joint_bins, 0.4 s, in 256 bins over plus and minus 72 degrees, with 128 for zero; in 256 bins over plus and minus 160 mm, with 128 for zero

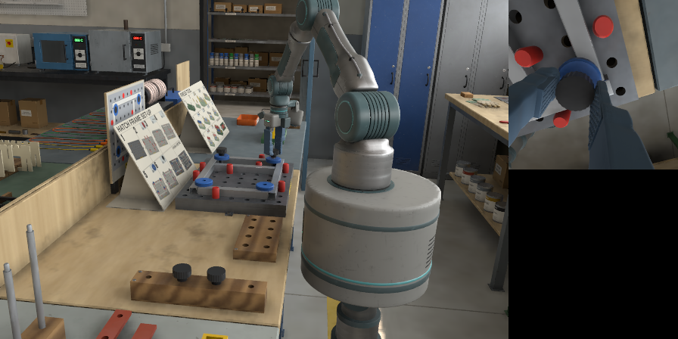R joints 47 47 91 0 41 152, 449 -446 103, 0 -1 -100, -32 -95 1, 39. Torso joints 254. Base. Camera -217 1200 598, 40 -86 -31, -90 -43 2

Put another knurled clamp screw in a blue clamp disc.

128 128 128 128 128 128 152 128 128 128 128
